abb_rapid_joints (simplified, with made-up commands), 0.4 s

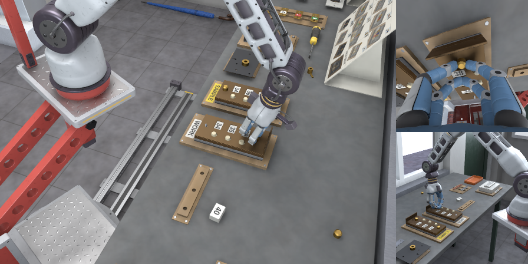R joints 63 46 100 6 49 103, 511 -451 57, -4 26 -97, -99 -16 0, 11, tips 18 -14 145, 18 13 145, -18 4 145, -18 -5 145. Torso joints 459. Base. Camera -116 -864 830, 49 49 -72, 71 -70 1
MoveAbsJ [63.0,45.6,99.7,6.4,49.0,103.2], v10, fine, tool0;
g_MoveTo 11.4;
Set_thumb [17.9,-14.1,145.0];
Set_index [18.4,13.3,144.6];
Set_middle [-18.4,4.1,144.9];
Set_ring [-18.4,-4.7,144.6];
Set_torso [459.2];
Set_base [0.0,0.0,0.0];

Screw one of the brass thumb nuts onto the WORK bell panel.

MoveAbsJ [64.0,45.4,100.4,10.0,47.8,111.1], v40, fine, tool0;
g_MoveTo 0.0;
Set_thumb [18.5,20.4,122.3];
Set_index [18.4,-31.7,110.7];
Set_middle [-18.4,-39.8,105.0];
Set_ring [-18.4,39.0,105.8];
Set_base [0.1,0.1,0.0];
